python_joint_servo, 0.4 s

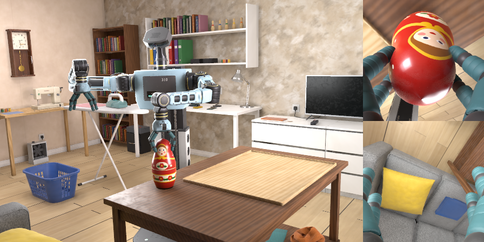R joints 87 78 -65 117 -80 110 130, 391 -339 1104, 0 0 -100, 0 100 0, 112, tips 19 -66 131, 19 66 131, -19 66 131, -19 -66 131. L joints 80 26 -82 70 -100 91 -22, 566 143 945, -1 0 -100, 42 -91 -1, 59, tips 20 36 130, 19 -39 131, -19 -40 131, -19 37 131. Torso joints 723. Base. Camera 2094 619 1339, -96 -24 -17, -24 97 -3
right.servo_j([1.511, 1.364, -1.128, 2.034, -1.404, 1.918, 2.267])
right.gripper.move(0.112)
right.move_thumb(0.019, -0.066, 0.131)
right.move_index(0.019, 0.066, 0.131)
right.move_middle(-0.019, 0.066, 0.131)
right.move_ring(-0.019, -0.066, 0.131)
left.servo_j([1.391, 0.457, -1.424, 1.230, -1.743, 1.585, -0.378])
left.gripper.move(0.059)
left.move_thumb(0.020, 0.036, 0.130)
left.move_index(0.019, -0.039, 0.131)
left.move_middle(-0.019, -0.040, 0.131)
left.move_ring(-0.019, 0.037, 0.131)
torso.move(0.723)
base.move(0.000, 0.000, 0.000)

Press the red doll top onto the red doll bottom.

right.servo_j([1.511, 1.360, -1.129, 2.029, -1.406, 1.919, 2.266])
left.servo_j([1.384, 0.454, -1.428, 1.222, -1.747, 1.575, -0.382])
left.gripper.move(0.044)
left.move_thumb(0.018, 0.008, 0.123)
left.move_index(0.023, 0.006, 0.115)
left.move_middle(-0.015, 0.005, 0.116)
left.move_ring(-0.015, -0.005, 0.116)
